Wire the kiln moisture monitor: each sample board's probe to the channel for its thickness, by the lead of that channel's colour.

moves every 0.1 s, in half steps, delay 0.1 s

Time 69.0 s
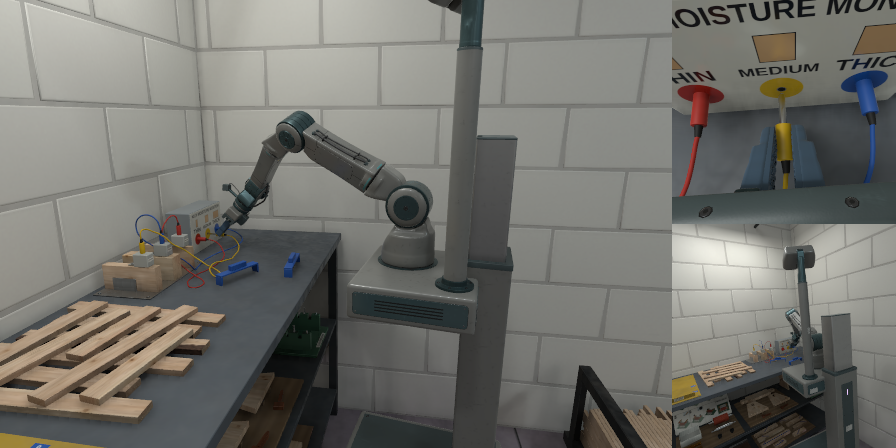C514 R389608630434575510516500599012e470515564

R479498505
R476500504
R474498504
R470498505
R464498506
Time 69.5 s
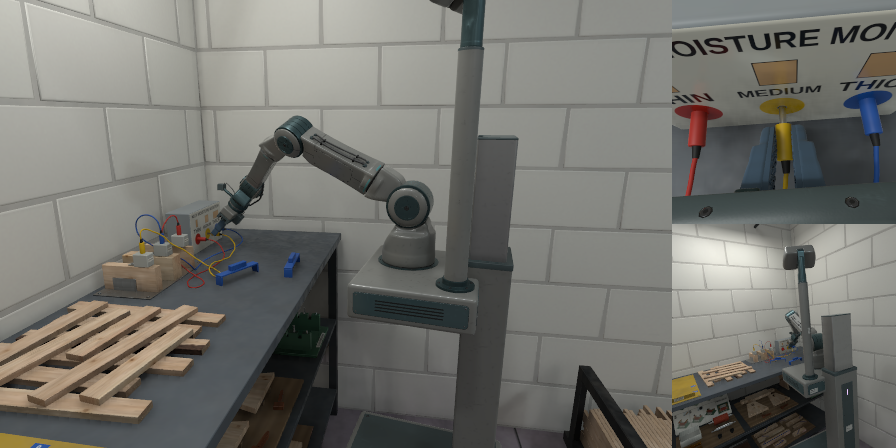C514 R384608631435576510516500599013e468519564

R464498506
R463498507
R464500504
R474500502
hold
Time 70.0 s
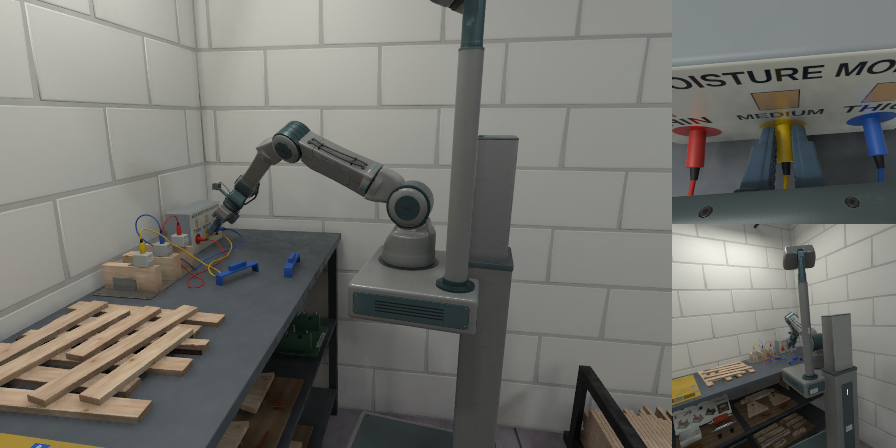C514 R381608631436576510516500599013e467522565

hold
R474498502
R468498503
hold
hold
hold
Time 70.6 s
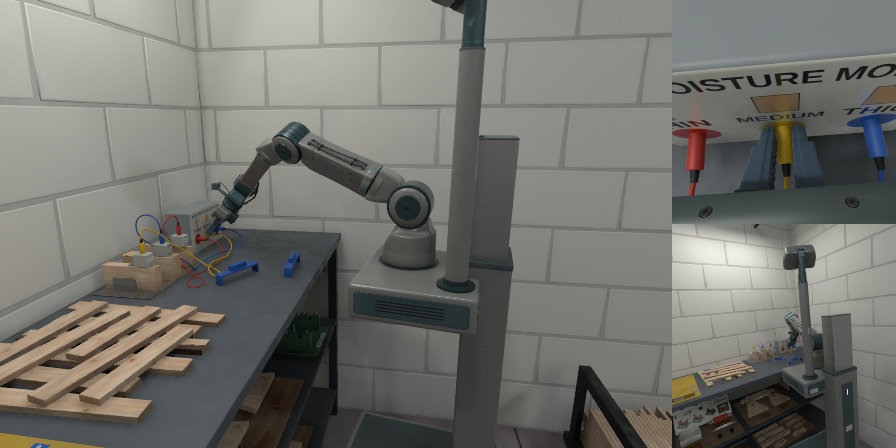C514 R381608631437577510516501599013e466523565

R480498501
R492500500
R500500500
R503500497
R505500497
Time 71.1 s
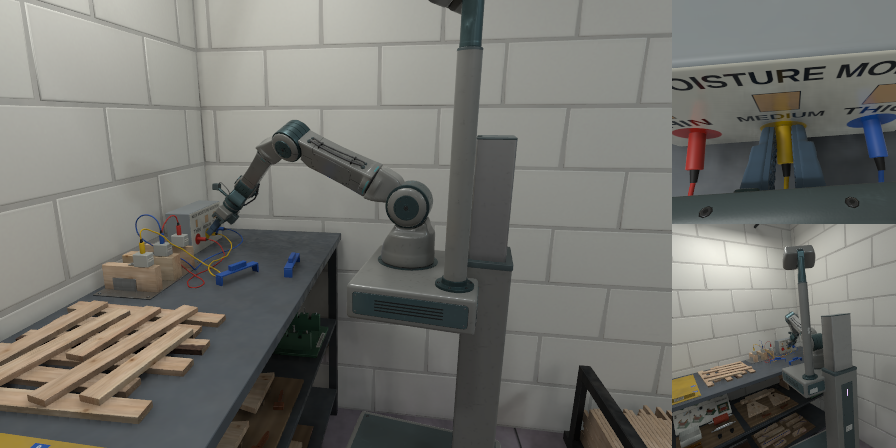C514 R381608631435575511516500599013e467521565

hold
hold
R501500498500500500519
R501498498
R509484496
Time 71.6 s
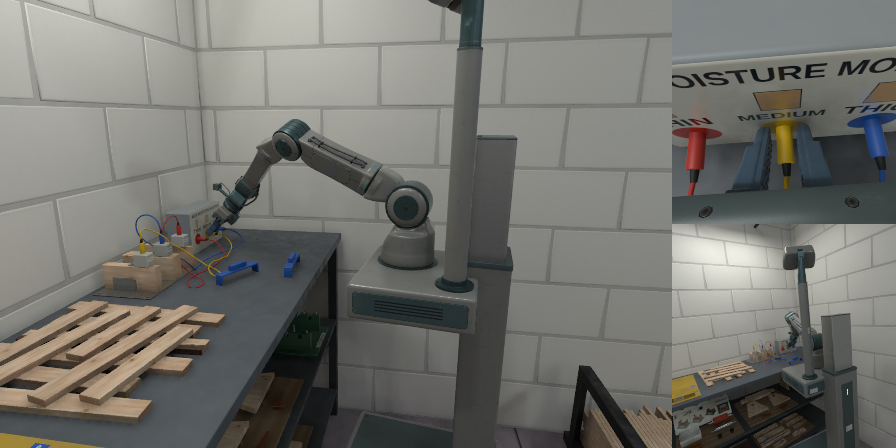C514 R381608631434575511516499599032e468521564

R522468491498496500500
R543450472498484500500e527444485
R556442450500472500500
R562444424500462502500
R566452406500456502500
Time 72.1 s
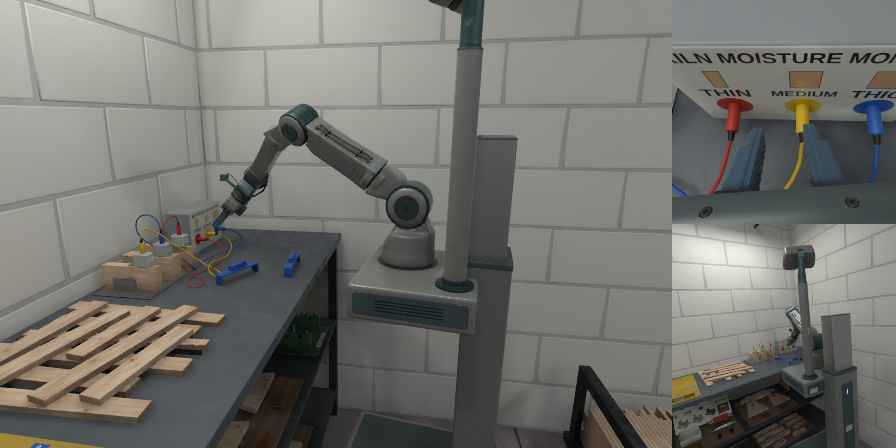C514 R392596621433574500499500600032e476506561

R570464397499454502500
R569472391498454500500
R567482390498454500500e539452474
R566488386498452500500
R565496384498452500500
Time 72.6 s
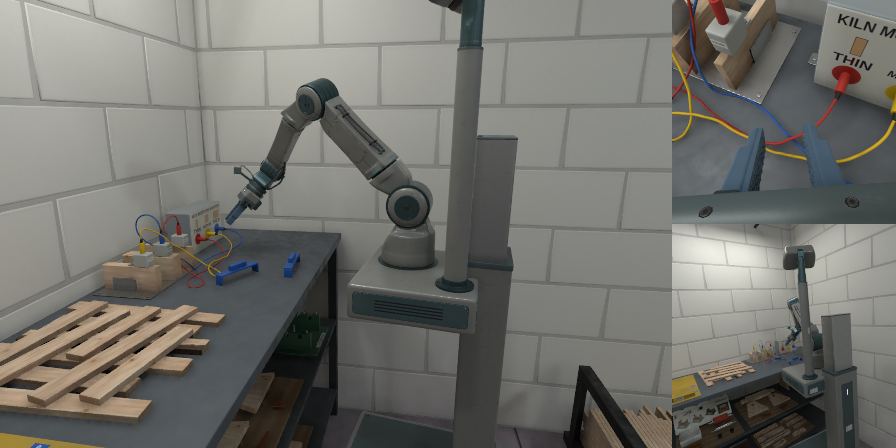C514 R410589594437573473460499592032e488491555

R565502384498454500500
R563512383498454500500
R560520385496454501500
R554530397496456501500
R547538413498462500500
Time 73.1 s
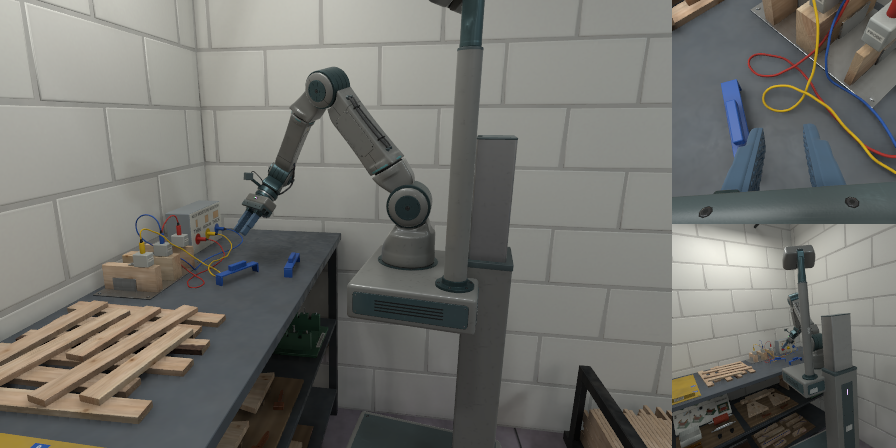C514 R425592565451571449428500569032e493485551

R531542441500474500500
R517536469500486500500
R506522490
hold
hold
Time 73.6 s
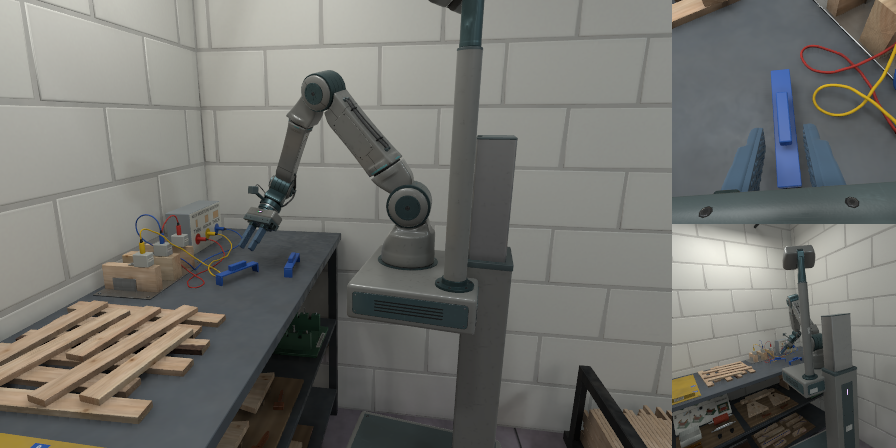C514 R430600557458571444420499560032e490488551

hold
R494510493e488508493
R491520486
R484530477500498498500
R482534475
R485530479
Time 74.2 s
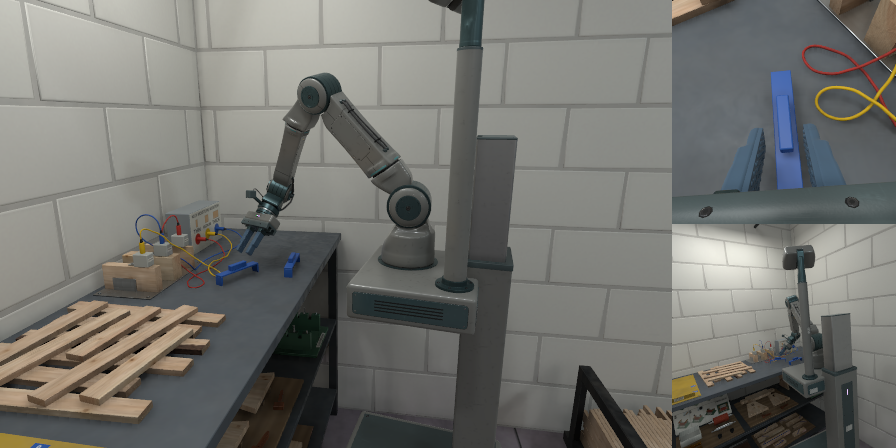C514 R428604554458571443419500559032e485491550

R488522482
R491514486
R491512490
R494508493
hold
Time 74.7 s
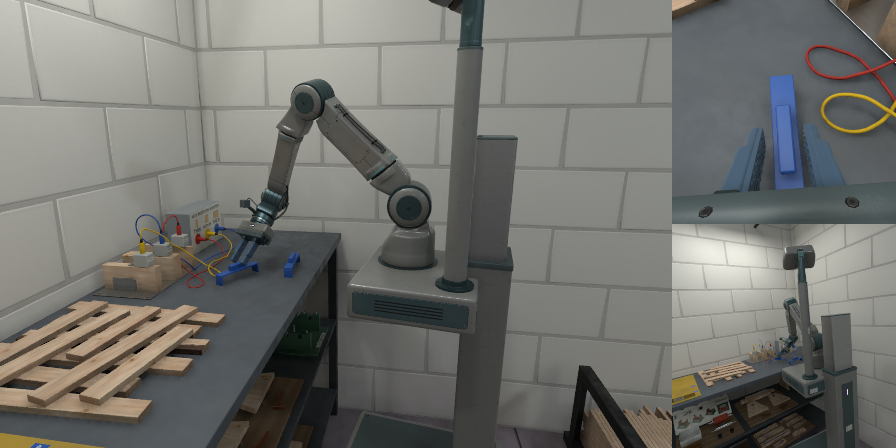C514 R424609550459571443419500559032e482494549

hold
hold
R500500500500500500478
hold
hold
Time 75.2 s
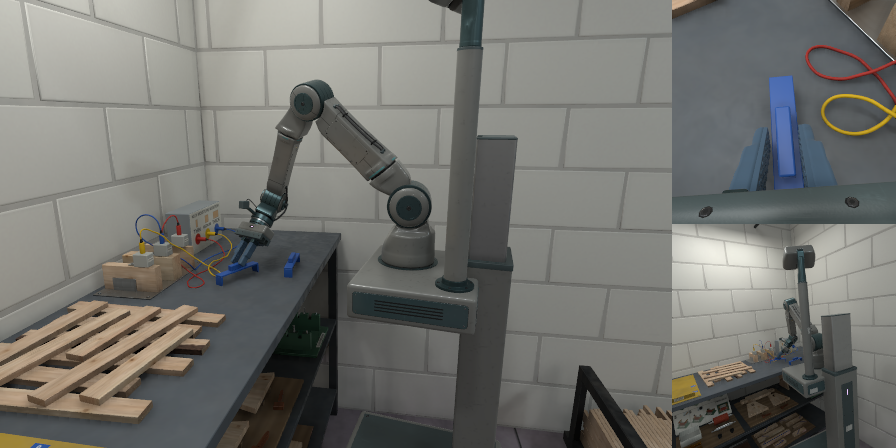C514 R424609550458571443419500559013e482494549

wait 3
R504490499500496500500
R505480497500490500500
R512478489500478502500
R516484482500466500500
R521490477498456500500
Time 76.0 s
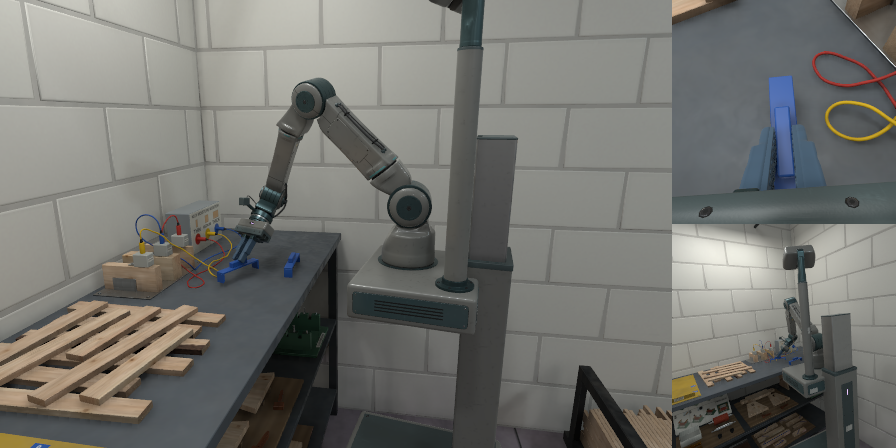C514 R426606548465571439413500550013e484493549

R523494476498452500500
R525498476500452500500
R525500476500452500500
R525504476500452500500
R524508478500456500500
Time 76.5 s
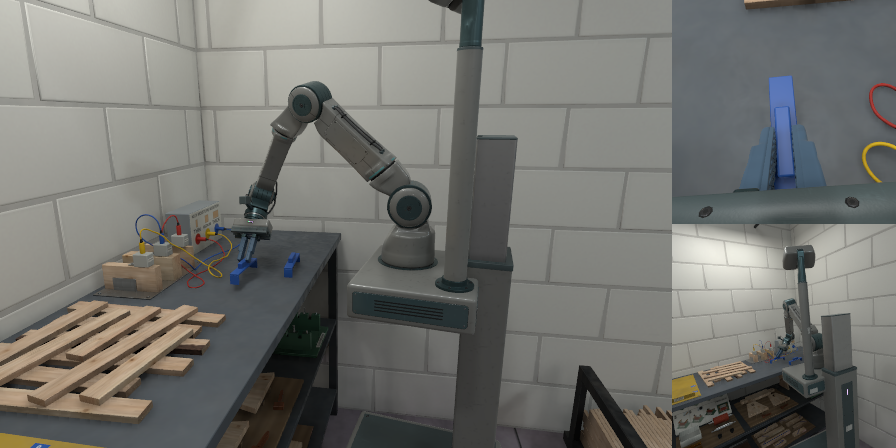C514 R433605542493571430400500510013e480496548

R518510481500464500500
R513512487500474498500e483518488
R509514494500484498500e484516491
R503516497500492500500
hold
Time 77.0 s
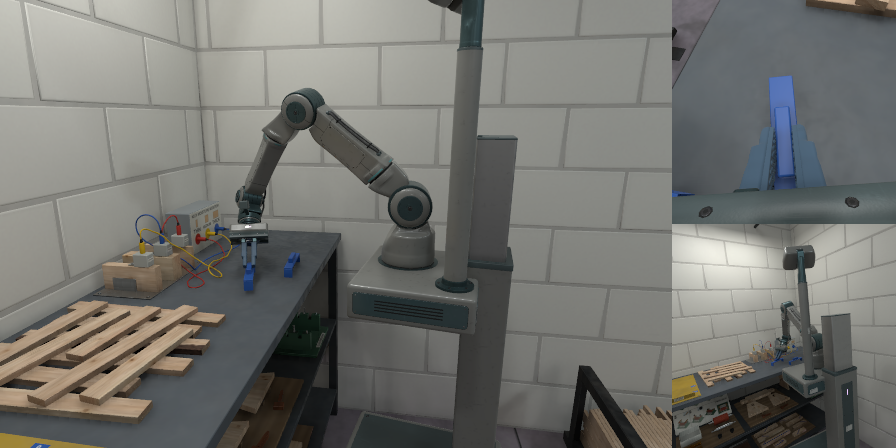C514 R436608538511571430401500484013e476500546

hold
hold
R500500500500500500519
hold
hold
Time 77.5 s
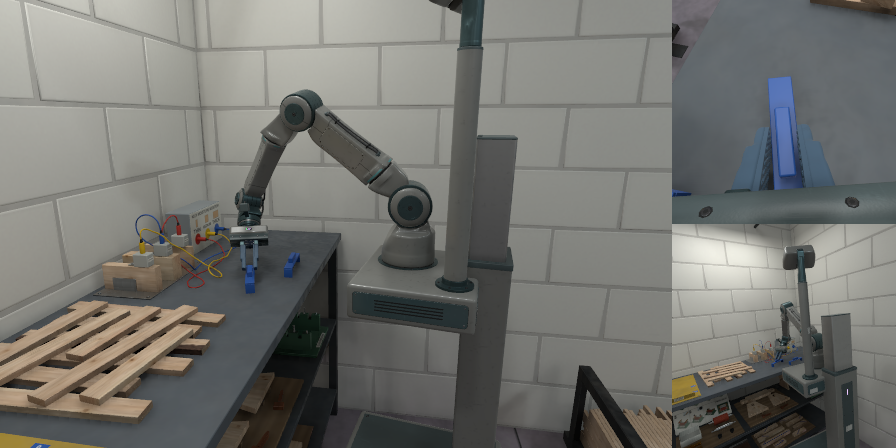C514 R436609538512571430401500484032e476500546

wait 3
R500498502
R498490509
R498480517
R496470526
R496462534
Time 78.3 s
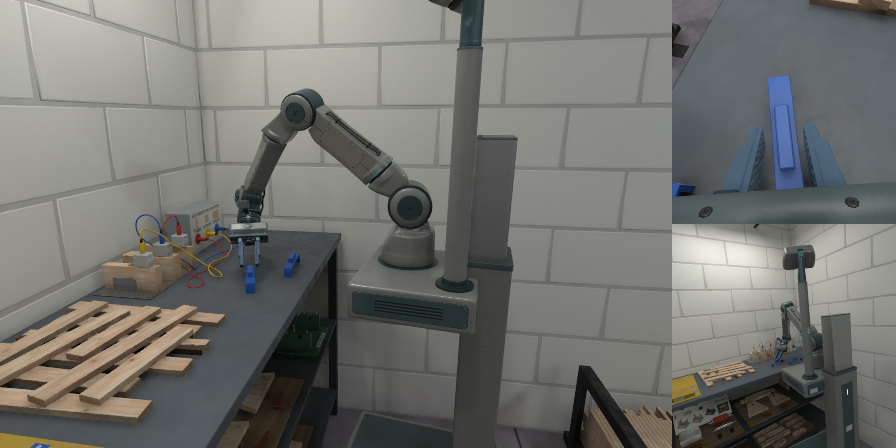C514 R436605541512571430401500484032e477499547

R494446543
R491428549
R492422545
R494428534
R497444521
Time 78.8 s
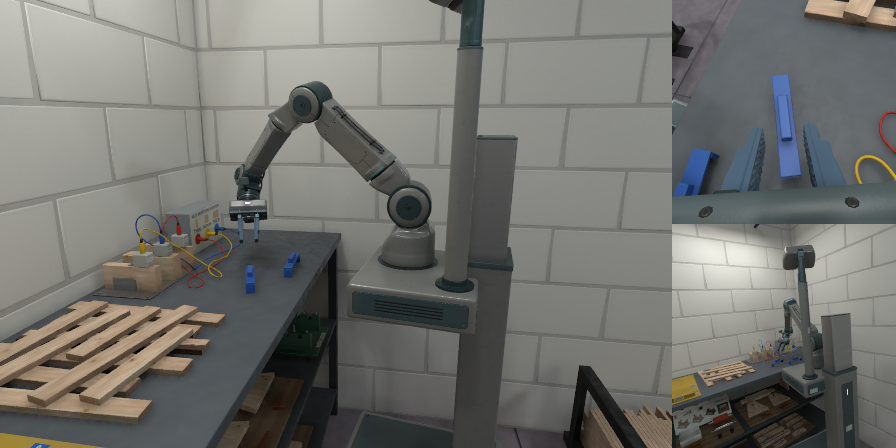C514 R434588552512571430401500484032e483494550

R497460513
R499480506
hold
R500500500
hold
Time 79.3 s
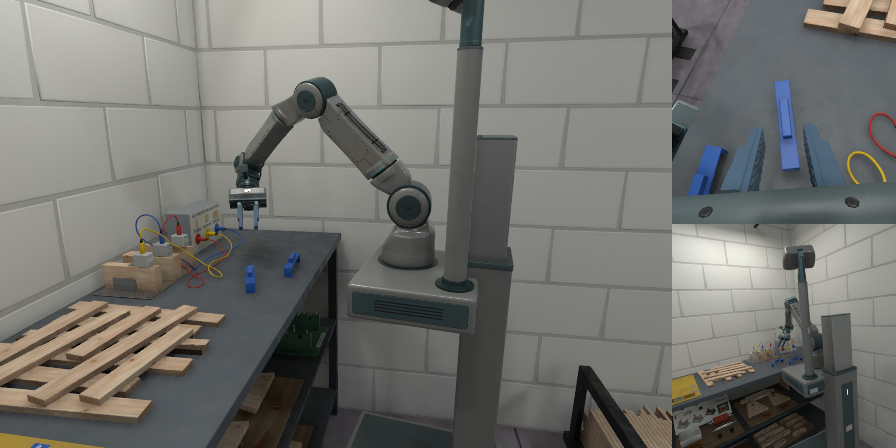C514 R434583554512571430401500484032e485492551

hold
hold
hold
hold
hold
